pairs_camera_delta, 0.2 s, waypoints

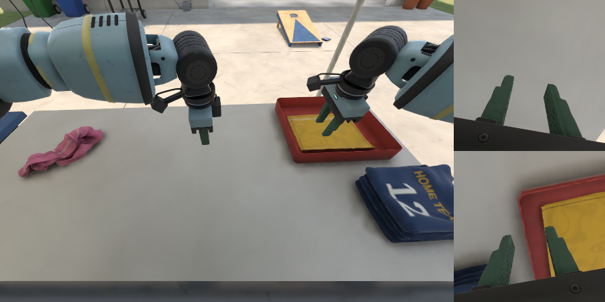R 275 -72 510, -1 53 85, -10 -85 52, 38. L -59 -47 489, -1 53 85, -10 -85 52, 38. Base. Head 0 50. Camera 531, 0 -64 -77

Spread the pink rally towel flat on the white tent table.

R: position x=+0 y=+0 z=+0 | L: position x=+0 y=+0 z=+0 | base forward=-3 left=+35 turn_left=+0.4
